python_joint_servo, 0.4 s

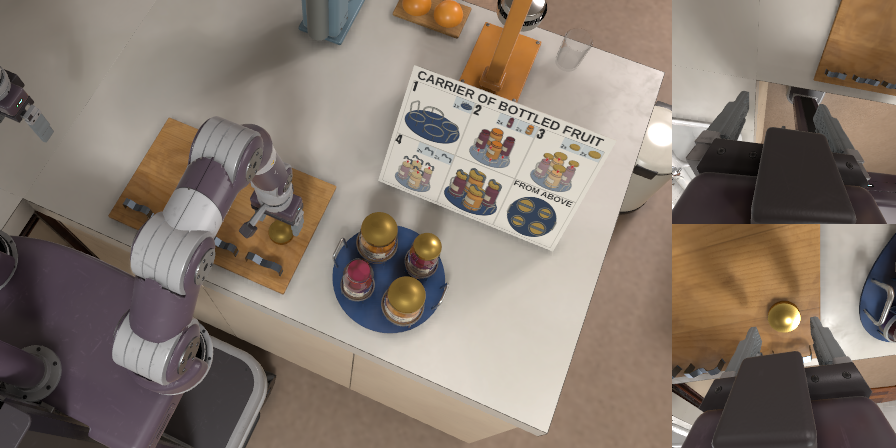R joints -1 42 33 92 0 13 1, 423 -184 975, -1 0 -100, -1 -100 0, 71. L joints 23 3 26 117 0 34 -23, 333 305 1183, 0 0 -100, 0 -100 0, 94. Torso joints 907. Base. Camera -11 -515 2330, 33 15 -93, 41 -91 0
right.servo_j([-0.011, 0.733, 0.578, 1.608, 0.006, 0.228, 0.014])
right.gripper.move(0.071)
left.servo_j([0.402, 0.048, 0.449, 2.048, 0.000, 0.596, -0.402])
left.gripper.move(0.094)
torso.move(0.907)
base.move(0.000, 0.000, 0.000)

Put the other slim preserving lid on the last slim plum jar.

right.servo_j([-0.013, 0.739, 0.582, 1.604, 0.025, 0.219, -0.003])
left.servo_j([0.402, 0.049, 0.449, 2.047, 0.001, 0.597, -0.403])
